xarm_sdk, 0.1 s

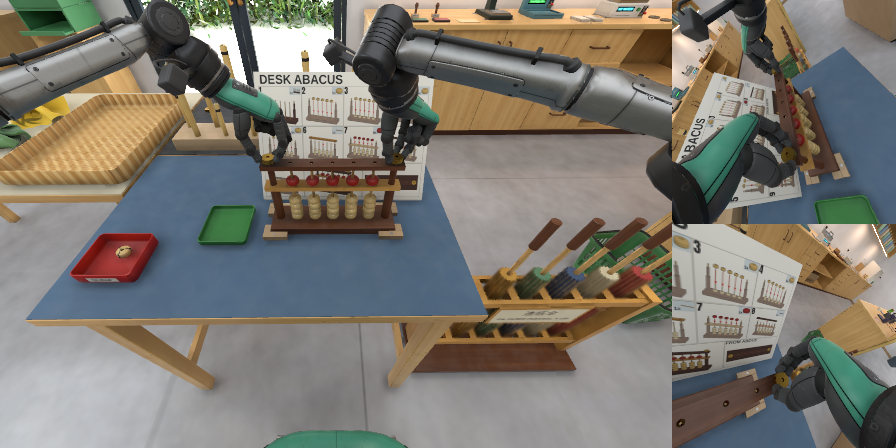R 601 -114 191, 0 2 -100, 70 -72 -1, 17, tips 16 30 124, 23 61 125, 6 64 125, -10 42 57, -22 41 51. L 597 135 191, 1 3 -100, -23 97 2, 18, tips 16 -30 124, 24 -64 125, 6 -63 125, -10 -41 57, -22 -42 51. Base. Camera 159 0 474, 67 0 -74, 0 -100 0
right.set_servo_cartesian([600.9, -113.7, 191.1, -179.2, -0.6, 44.3])
right.set_gripper_position(154)
right.move_thumb(15.6, 30.4, 123.8)
right.move_index(23.3, 61.1, 125.1)
right.move_middle(6.1, 64.4, 125.1)
right.move_ring(-9.9, 41.5, 56.9)
right.move_little(-21.7, 41.3, 51.4)
left.set_servo_cartesian([597.3, 135.0, 191.5, 178.6, 0.9, -166.6])
left.set_gripper_position(158)
left.move_thumb(16.2, -30.4, 123.9)
left.move_index(24.0, -63.7, 125.2)
left.move_middle(5.8, -62.8, 124.9)
left.move_ring(-10.0, -41.0, 57.0)
left.move_little(-21.8, -41.8, 51.3)
base.move(0.0, 0.0, 0.0)

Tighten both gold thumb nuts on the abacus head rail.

right.set_servo_cartesian([601.5, -113.8, 191.6, -179.1, -0.6, 21.0])
right.set_gripper_position(24)
right.move_thumb(16.5, 44.5, 119.6)
right.move_index(22.4, 54.4, 122.4)
right.move_middle(5.7, 56.1, 122.0)
right.move_ring(-10.0, 41.6, 56.8)
right.move_little(-21.3, 41.2, 51.5)
left.set_servo_cartesian([597.2, 134.1, 191.8, 179.1, 0.4, -189.7])
left.set_gripper_position(26)
left.move_thumb(15.0, -44.1, 119.8)
left.move_index(22.4, -55.3, 122.6)
left.move_middle(5.7, -55.1, 121.8)
left.move_ring(-10.1, -41.2, 56.8)
left.move_little(-21.4, -41.9, 51.2)
base.move(0.0, 0.1, 0.0)
